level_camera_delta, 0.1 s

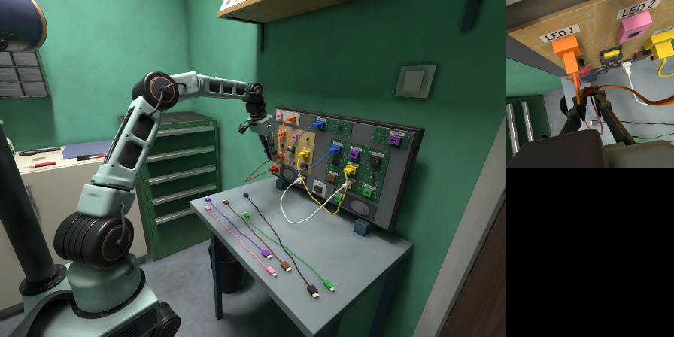R 86 310 940, 33 92 24, 58 0 -81, 17. Base. Camera 488, 1 37 93, 100 -2 0

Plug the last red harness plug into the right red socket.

R506502504501499499483 B500500500
